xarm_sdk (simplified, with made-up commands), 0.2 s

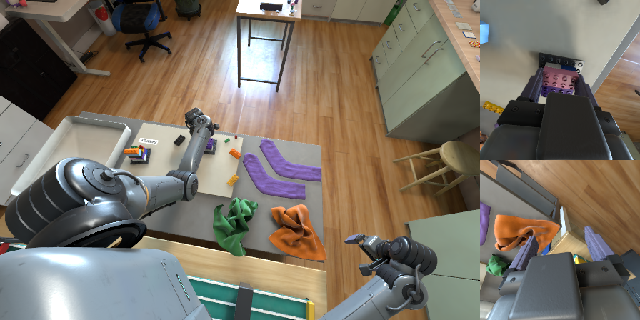R 530 -210 194, 0 0 -100, 0 -100 0, 94. L 350 592 57, 0 0 -100, 67 75 0, 62. Base. Head 53 64. Camera 197 50 910, 26 35 -90, 80 -60 0
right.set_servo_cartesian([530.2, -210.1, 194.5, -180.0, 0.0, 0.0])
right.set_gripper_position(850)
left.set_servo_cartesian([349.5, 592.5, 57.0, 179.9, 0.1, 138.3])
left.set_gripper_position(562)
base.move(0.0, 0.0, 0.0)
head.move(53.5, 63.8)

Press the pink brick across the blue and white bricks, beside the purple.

right.set_servo_cartesian([529.9, -210.1, 194.6, -180.0, 0.0, 0.0])
left.set_servo_cartesian([349.3, 593.9, 60.0, 180.0, 0.1, 138.3])
left.set_gripper_position(474)
base.move(-0.2, 0.0, 0.0)
